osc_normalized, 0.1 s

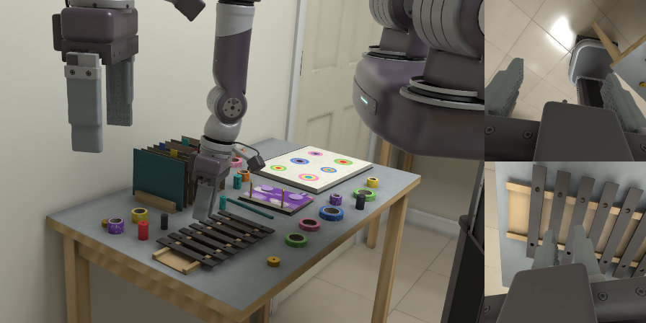R 413 -80 79, 15 6 -99, -18 -98 -9, 22. L 465 340 361, 0 0 -100, 0 -100 0, 94. Base. Camera 284 873 515, 6 -95 -32, -99 -8 6

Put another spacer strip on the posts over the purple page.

[0.040, 0.071, -0.053, -0.001, 0.055, -0.127, 0.54, 0.000, 0.003, -0.001, 0.000, 0.000, 0.000, -1.00, 0.000, 0.000, 0.000]
